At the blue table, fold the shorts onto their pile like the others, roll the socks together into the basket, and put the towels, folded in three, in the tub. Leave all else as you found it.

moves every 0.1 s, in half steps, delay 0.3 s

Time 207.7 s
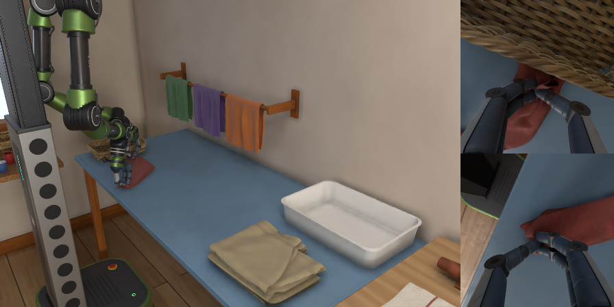C522 R378694657506598519531480593000t500495641i512506644m488506644e371596587 L370695736499600499560501580000t500505641i512493644m488492644e290597694

R497502492488500502500t500485505i500511503m500511503 Lt500515505i500488502m500488503
R497500492t500487502i500512501m500512501 L500500500502500498500t500517502i500485501m500482502
R497500493498500500500t500496500i500505500m500504500 Lt500507501i500496500m500495501
R497500493t500495500i500508500m500508500 Lt500513500i500492500m500492500
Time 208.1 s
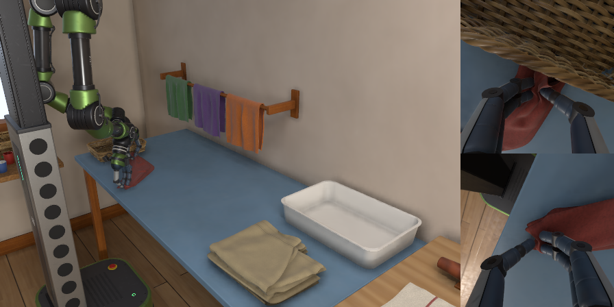C522 R377695655501600505532495595018t500482645i512516646m488517646e371597593 L370695736498600498560503580021t500519645i512481647m488481646e291597694

R497500493t500497500i500505500m500505500 Lt500509500i500497500m500497500
Ri500503500m500503500 Lt500513499i500493500m500492499
Li500496500
Lt500510499i500493500m500490499
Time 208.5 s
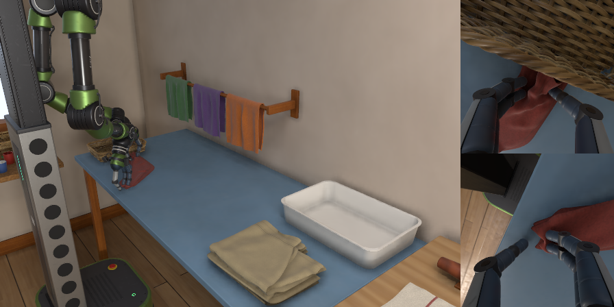C522 R376695653501600504532496595032t500475646i512524647m488524646e371597593 L370695736499600499560501580040t500531646i512473647m488473647e290597694

R500498500 Lm500495500
R500490500504500499500 Lt500502500m500498500
R502482500511500496500 L498496498i500502500
R504470501521500493500 L499480496500498500500t500490500i500508499m500507500
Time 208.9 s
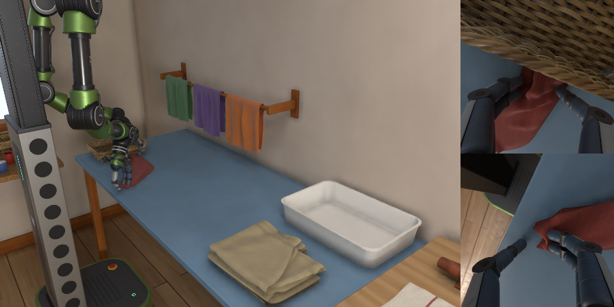C522 R376695653501600504532496595034t500474646i512525646m488525646e371597593 L370695736499600499560501580058t500541645i512467647m488465646e290597694

R508460501528500490500 L499460490502494498500t500482498i500515497m500513498
R510456501532500490500 L499442482502490498500t500478496i500517496m500516497
R514458502532500488500 L496432473502486498500t500502501i500493501m500496501
R516460502526504490500 L487434464502478500500t500509502i500487502
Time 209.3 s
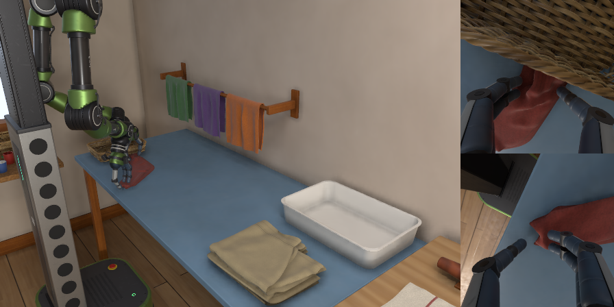C522 R377691654505599514532485594034t500474646i512525646m488525646e370595586 L370692736499600499559501581046t500534645i512473646m488470646e289597693

R520464503520506491500 L481440453500470500500
R528466500515508494500 L470454443500468500500
R537468493513510494500 L466464439500470500500m500498500
R545468484511510494500 L466478444500474500500
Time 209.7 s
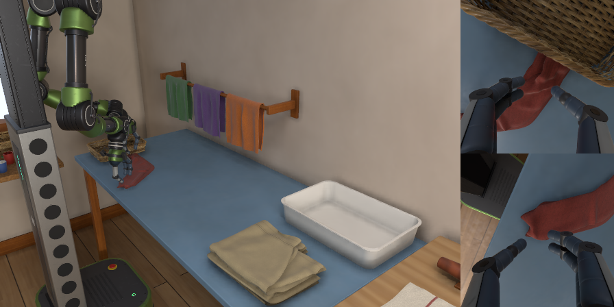C522 R380683655511595529532469589034t500474646i512525646m488525646e368592575 L368681730500600501549500587049t500534645i512468646m488468647e282595694

R552470479511512494500 L472486456500480500500
R561470472511512494500 L482492473
R570472466511512494500
R578472461511510494500
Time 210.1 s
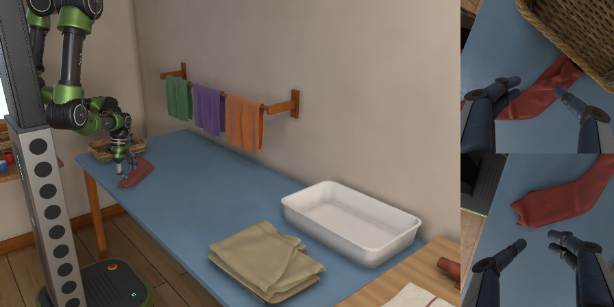C522 R387678653516592536536461585034t500474646i512525646m488525646e361589571 L363676721501600501534499594052t500535645i512466646m488466647e275593700

R585474456511510494500
R592476451511512494500
R599478446509512493500 L500500500
R597482445509510493500
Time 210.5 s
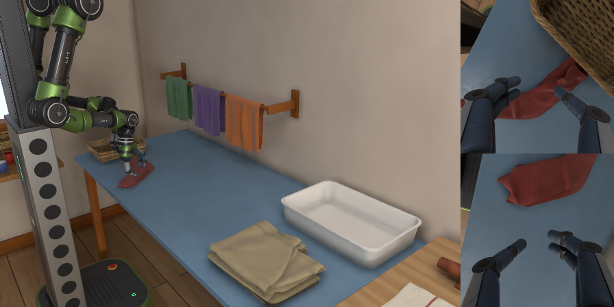C522 R400673647521589541540454579034t500474646i512525646m488525646e343587577 L362676719500600501532499595053t500535645i512466646m488466647e274593701

R568488461
R535494479503504496500
hold
L500500498
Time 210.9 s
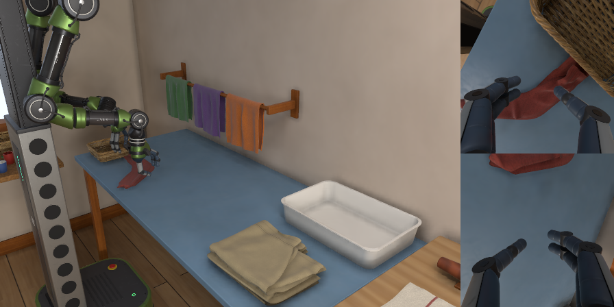C522 R416669638526586545543448574034t500474646i512525646m488525646e333588596 L362676719500600501532499595053t500535645i512466646m488466647e274593701

hold
hold
hold
hold
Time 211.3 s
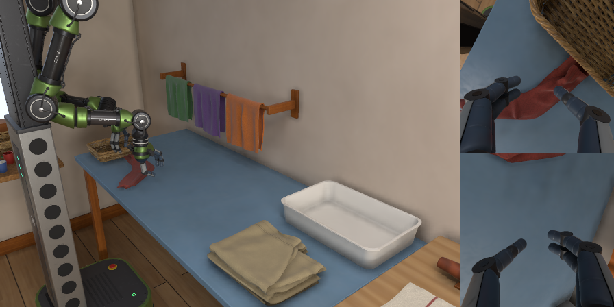C522 R417669637527585545543448574034t500474646i512525646m488525646e333588597 L362676719500600501532499595053t500535645i512466646m488466647e274593701

R502502500
L502500498
hold
hold
hold
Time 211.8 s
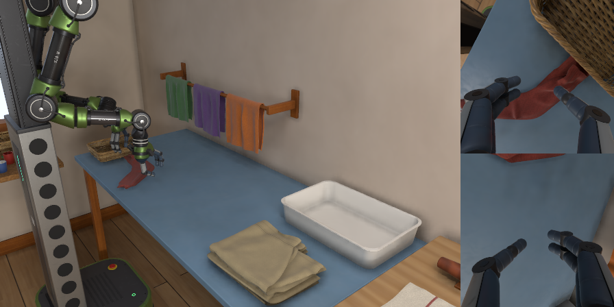C522 R418670638527585544543448574034t500474646i512525646m488525646e333589597 L362676719500600501532499595053t500535645i512466646m488466647e274593701

B500499500
B498493500
B494483500
B489470500
B486458500
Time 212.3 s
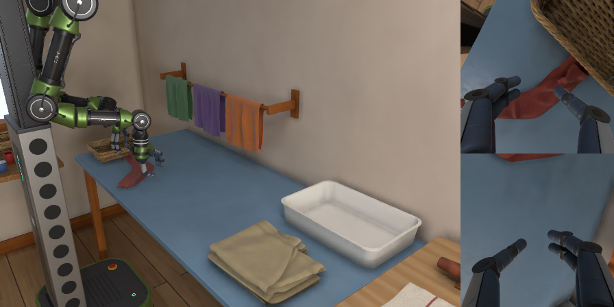C522 R418670637527585544543448574034t500474646i512525646m488525646e333589596 L362676719500600501532499595053t500535645i512466646m488466647e275593700

B483448500
B480441499
B479438499
B479437500
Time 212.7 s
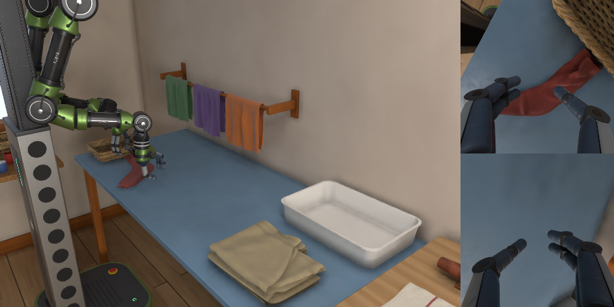C522 R422669625527586544543448574034t500474646i512525646m488525646e338589581 L366676706500600500533500595053t500535645i512466646m488466647e280593685

B480440500
B481445500
B484453499
B487463500
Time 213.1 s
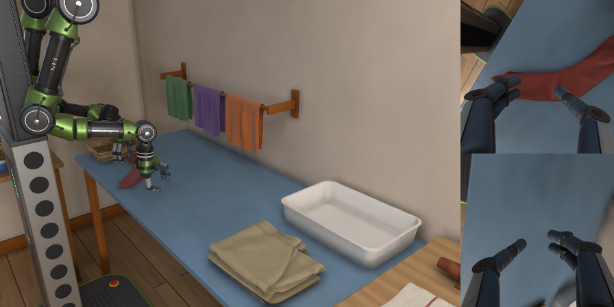C522 R430670597527585545543448574034t500474646i512525646m488525646e346589554 L375676679500600501533499595053t500535645i512466646m488466647e288593658

B492475500
B496488500
hold
hold
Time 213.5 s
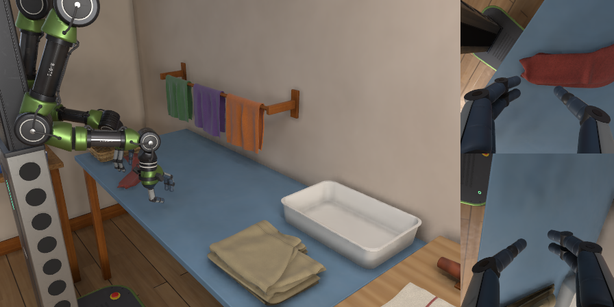C522 R436670578527585545543448573034t500474646i512525646m488525646e351589538 L381676660500600501533499594053t500535645i512466646m488466647e293593642

hold
hold
hold
hold
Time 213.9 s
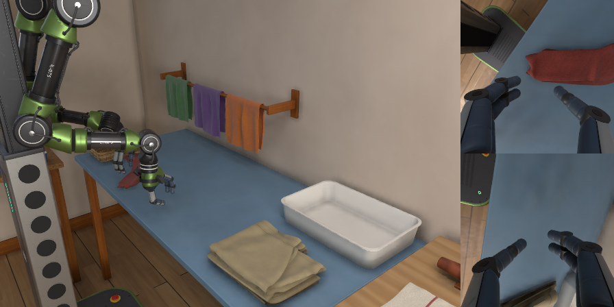C522 R436669578527585544543448574034t500474646i512525646m488525646e352589537 L381676659500600501533499595053t500535645i512466646m488466647e294593641

hold
hold
hold
L492510503502498500500
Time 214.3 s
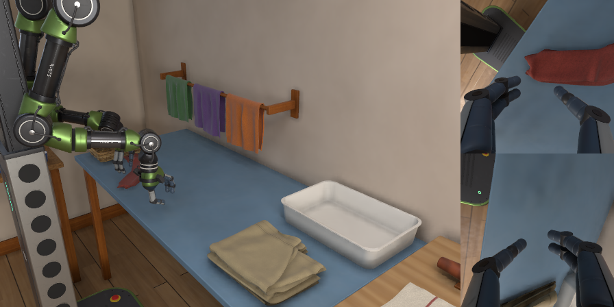C522 R437670577527585544543448574034t500474646i512525646m488525646e352589537 L381676659500600501533499594053t500535645i512466646m488466647e294593641

L484522502502498498500
L476540501504496499500
L473550502507494497500
L477558503508492497500
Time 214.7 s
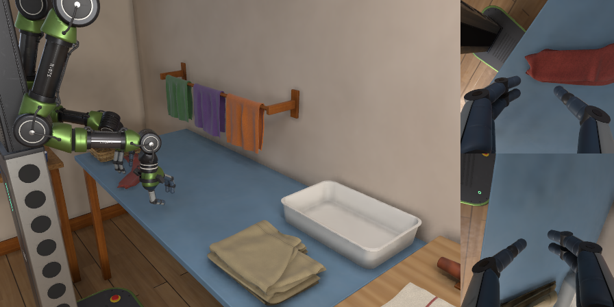C522 R437670578527585544543448574034t500474646i512525646m488525646e352589537 L381677659500600501532499595053t500535645i512466646m488466647e293593642

L484560502508492497500
L490558501
L496554499
L500544500502500498500
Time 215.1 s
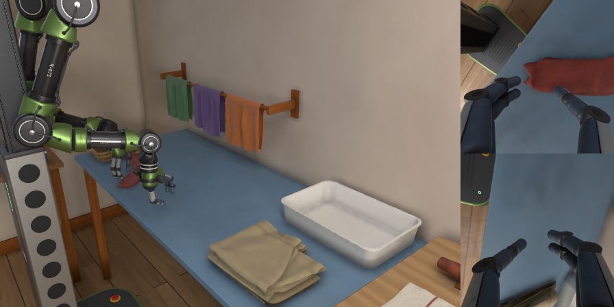C522 R436670578527585544543448574034t500474646i512525646m488525646e352589537 L377685659502600505529495596053t500535645i512466646m488466647e294593643

L500534498m500501500
L500520502t500496500i500503500m500504500
Lt500497500
L501508506502500500500t500493499i500505500m500505500
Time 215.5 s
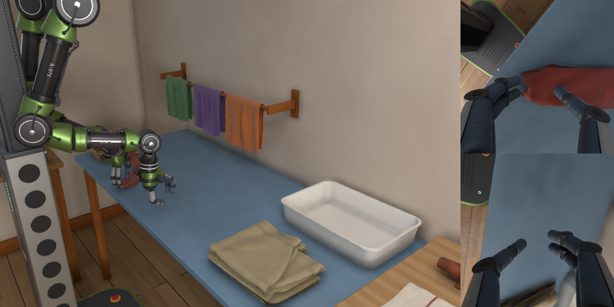C522 R437670578527585544543448574034t500474646i512525646m488525646e352589537 L376695660502600507527492596053t500535645i512466646m488466647e297594644

L503508508t500482496i500514498m500515498
L503508510504500499500t500473490i500523494m500523494
L503506510t500473489i500524493m500525493
L501502508506500499500t500481493i500518495m500519495
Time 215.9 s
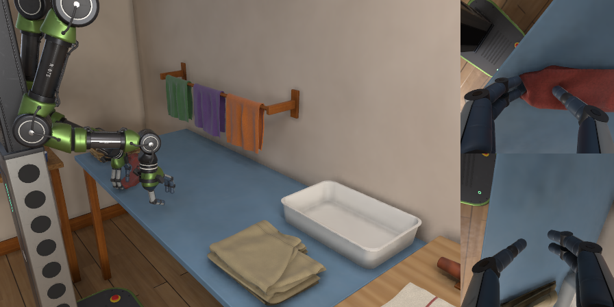C522 R436670577527585544543448574034t500474646i512525646m488525646e352589537 L376695660503600507528493596047t500531645i512468646m488467646e298594643

L503498507t500494500i500508499m500508499
L501498506t500503505i500501503m500500503
L501500506504500499500t500505504i500500502
L501500506t500507504i500498502m500497502
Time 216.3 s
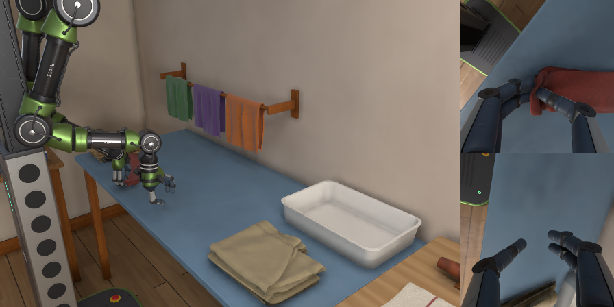C522 R437670578527585544543448574034t500474646i512525646m488525646e352589537 L376696661503600509528490596000t500505636i512489641m488491641e298595643

L501500506504500499500t500509505i500495503m500494503
L501500506504500499500t500510505i500493503m500493503
L501500506506500499500i500495502
L501502504506500499500t500499500i500500501m500500501
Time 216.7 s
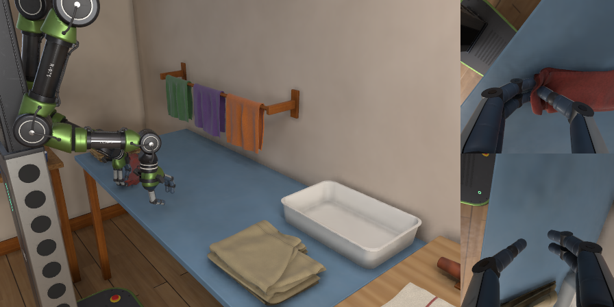C522 R436670578527585544543448574034t500474646i512525646m488525646e352589537 L377696662504599511528488595004t500510641i512489644m488489644e299595643

L501504504506500499500t500493497i500504499m500504499
Lt500491496i500507498m500506498
L499504504t500494498i500505499m500505499
Lt500499500i500502500m500502500
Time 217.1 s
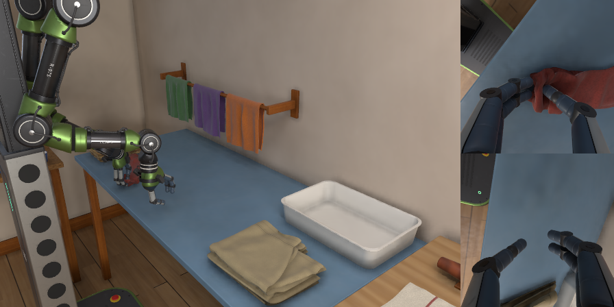C522 R436670577527585544543448574034t500474646i512525646m488525646e352589537 L377696663504599515527485595014t500516645i512485646m488485646e299595644

Lt500498500i500502500m500502500
Lt500489496i500509497m500509497
Lt500480490i500516493m500516493
Lt500480488i500517492m500516492
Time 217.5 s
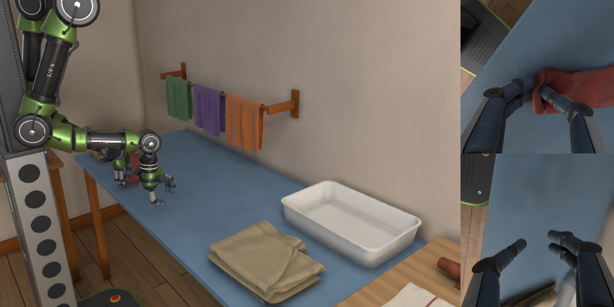C522 R437670578527585544543448574034t500474646i512525646m488525646e352589537 L377696664505599516527484595002t500510642i512490644m488490644e299595644

Lt500481489i500517492m500516493
hold
hold
L500498500
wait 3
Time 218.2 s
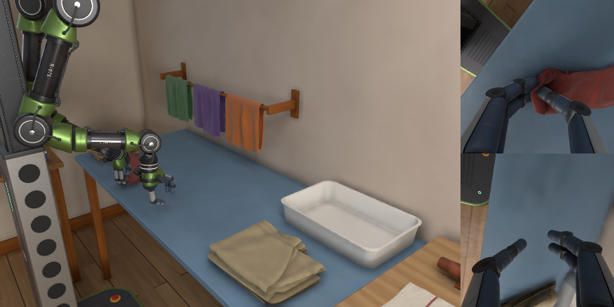C522 R437670578527585544543448574034t500474646i512525646m488525646e352589537 L377696664505599516527483595000t500506641i512493644m488494644e299595644

hold
L500486498
L503474494
L510470487
L517474478
L527482470
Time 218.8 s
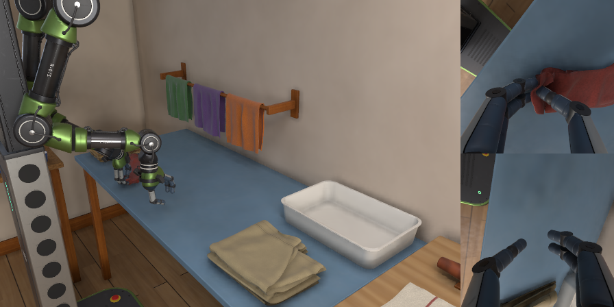C522 R437670578527585544543448574034t500474646i512525646m488525646e352589537 L377694664505599516527483595000t500506641i512493644m488494644e298595644

L531486464
L531492466
L525496469
L517498480
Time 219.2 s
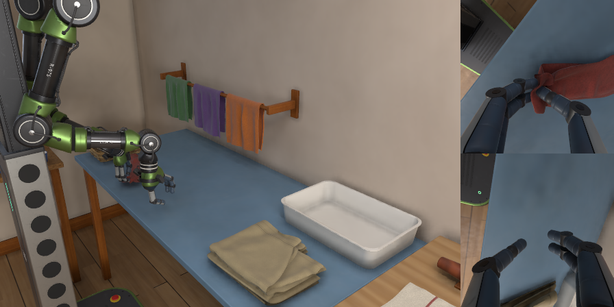C522 R436670578527585544543448574034t500474646i512525646m488525646e352589537 L381690659505599516527483595000t500506641i512493644m488494644e300595646

hold
hold
hold
L511500492500494500500
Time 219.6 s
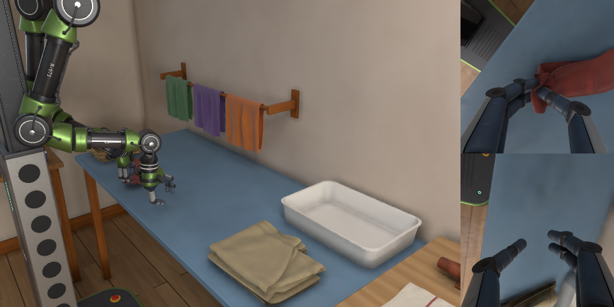C522 R437670578527585544543448574034t500474646i512525646m488525646e352589537 L384690655505599516527483595000t500506641i512493644m488494644e304596647

L525500479500490500500
L543500466500482500500
L553500457500478500500
L560500452502476500500
L560502450502476500500
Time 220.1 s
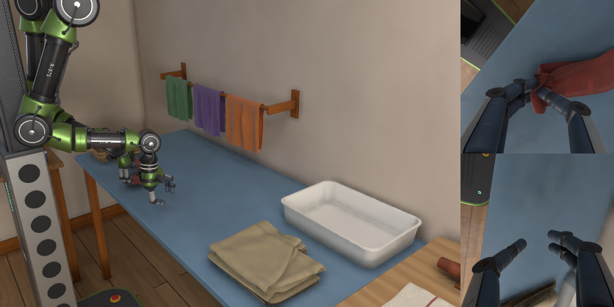C522 R436669578527585544543448574034t500474646i512525646m488525646e352589537 L387690653504599516524483596000t500506641i512493644m488494644e309597647

L557506454500478500500
L552508459500480500500
L543508468498484500500
L532506476500488500500
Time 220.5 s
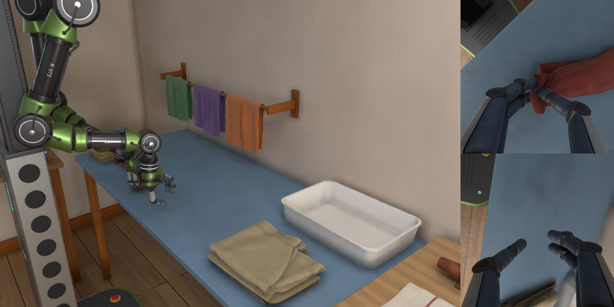C522 R437670578527585544543448574034t500474646i512525646m488525646e352589537 L397690646502598518510482598000t500506641i512493644m488494644e323599643

L518504486
L507502493500496502500
hold
hold
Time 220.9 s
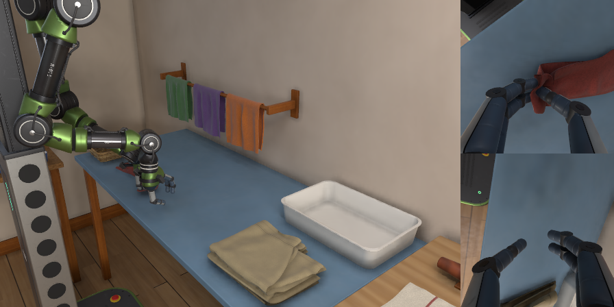C522 R437670578527585544543448574034t500474646i512525646m488525646e352589537 L404692640500598518501482598000t500506641i512493644m488494644e333599639

hold
hold
L497496504492498499500
L499494508482496497500
L498490514470494498500
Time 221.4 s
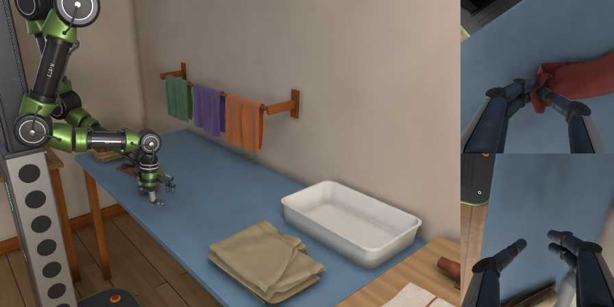C522 R437670578527585544543448574034t500474646i512525646m488525646e352589537 L405692640499598517500483598000t500506641i512493644m488494644e334599639

L497488518462492498500
L497490522456492498500
L497492522454492497500
L497496524454494495500
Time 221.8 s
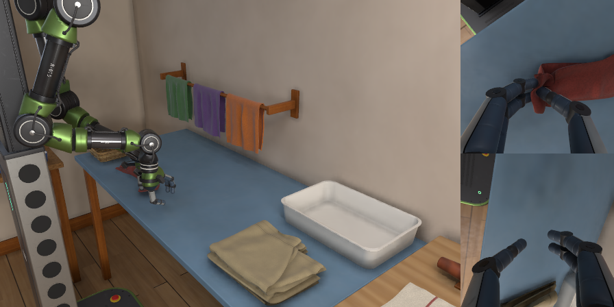C522 R437670577527585544543448574034t500474646i512525646m488525646e352589537 L405691641500600506497494600000t500506641i512493644m488494644e329599641

L497498524454494495500
L496500526454494495500
L496500528454496495500i500517492
L496500528456496496500
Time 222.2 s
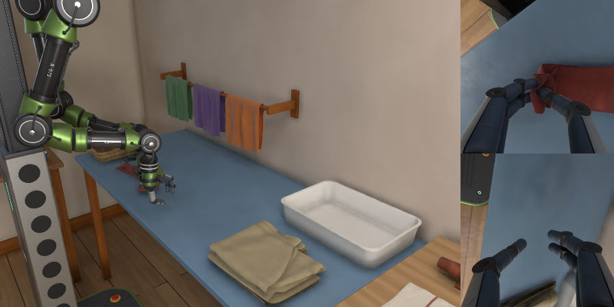C522 R437670578527585544543448574034t500474646i512525646m488525646e352589537 L404690644501598478493522597000t500506641i512493644m488494644e324599642

L496502530456496496500
L496506530454498495500m500516492
L496512530454500493500t500481489
L498514528458500494500
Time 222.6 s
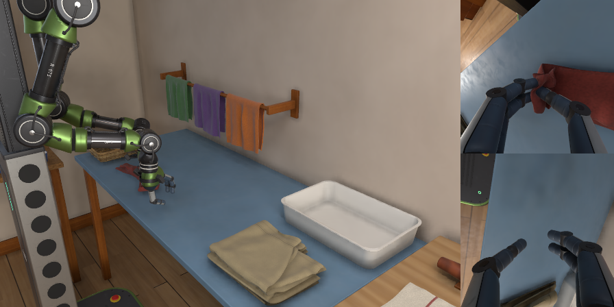C522 R437670578527585544543448574034t500474646i512525646m488525646e352589537 L404690648505588453491548587000t500506641i512493644m488494644e326599641

L497516524462500497500
L497514520468500497500
L498512514476500499500
L499506508486500498500
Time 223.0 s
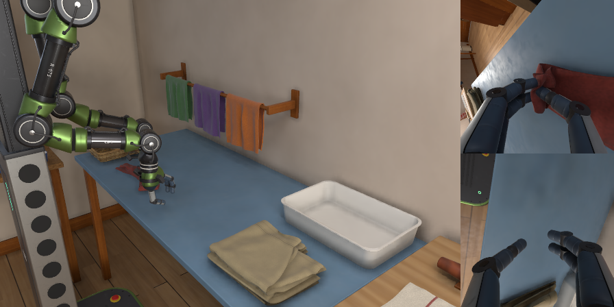C522 R437670578527585544543448574034t500474646i512525646m488525646e352589537 L403692652508572431493570571000t500506641i512493644m488494644e333599645

hold
hold
hold
hold
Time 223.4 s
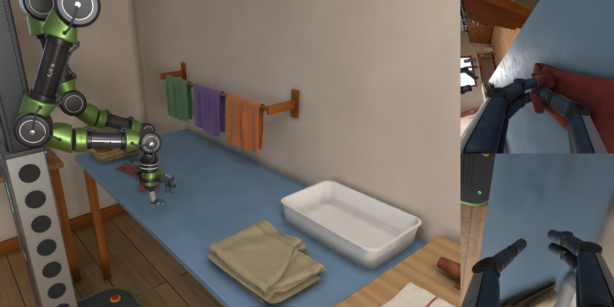C522 R437670578527585544543448574034t500474646i512525646m488525646e352589537 L403693655508561421494579561000t500506641i512493645m488494644e339598649

L498500500
L496500499
hold
hold
